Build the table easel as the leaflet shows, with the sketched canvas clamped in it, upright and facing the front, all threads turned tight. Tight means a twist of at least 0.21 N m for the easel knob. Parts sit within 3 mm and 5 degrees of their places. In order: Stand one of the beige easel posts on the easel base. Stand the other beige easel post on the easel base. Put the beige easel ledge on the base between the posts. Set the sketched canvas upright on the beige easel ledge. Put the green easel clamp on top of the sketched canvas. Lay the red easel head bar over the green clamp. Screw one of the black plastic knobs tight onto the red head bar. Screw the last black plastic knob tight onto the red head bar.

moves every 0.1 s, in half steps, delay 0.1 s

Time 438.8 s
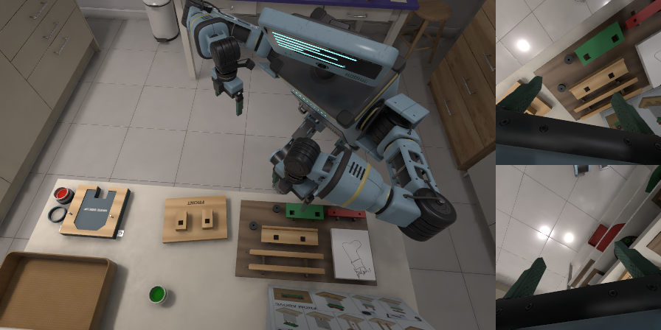C560 R486688424500600500564500423110e457650494 L533696339499600500564501423110e603653307

hold
R500494500e494512494 L500494500e496508498
R500482500e486526482 L500482500e488522494
R500466500e486528474 L500466500e484522492
R500454500e489518470 L500454500e482510498
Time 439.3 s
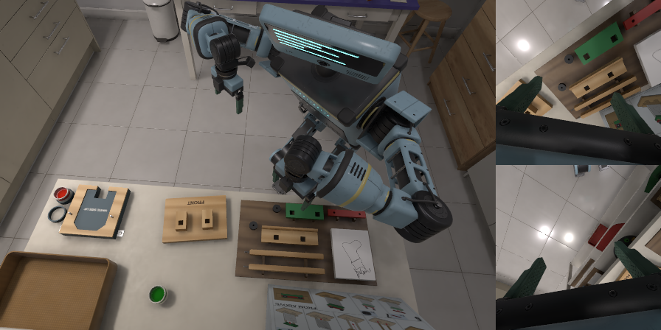C560 R486685424500600500565500424110e456652492 L533693339499600500564501423110e602656306

R502452500500500502500e493510470 L502452500498500500500e482500500
R502456500e496500478 L500454500e486492502
R500460500e498494480 L500458500e488486502
R500460500e500484486 L500462500e490484502
